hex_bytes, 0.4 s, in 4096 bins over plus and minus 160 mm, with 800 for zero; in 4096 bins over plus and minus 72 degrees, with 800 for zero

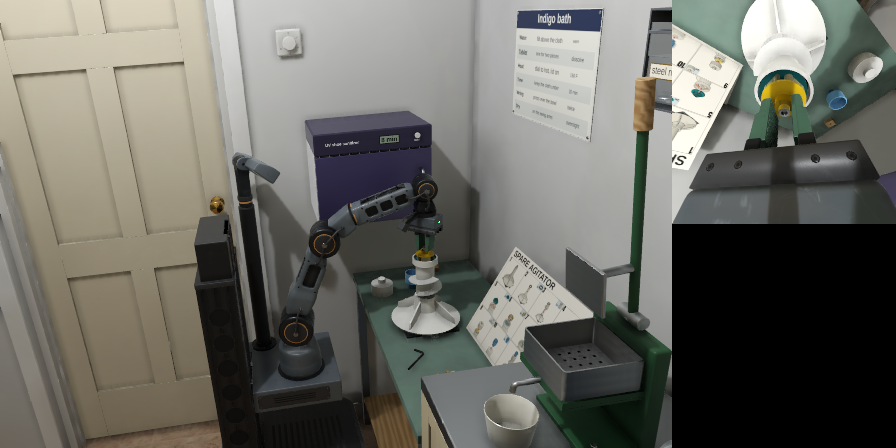R 230 693 1569, 0 100 1, -80 0 60, 20. Base. Camera 963, -2 36 93, 100 6 0

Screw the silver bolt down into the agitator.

7F48007F97F78012E5CA2800800800
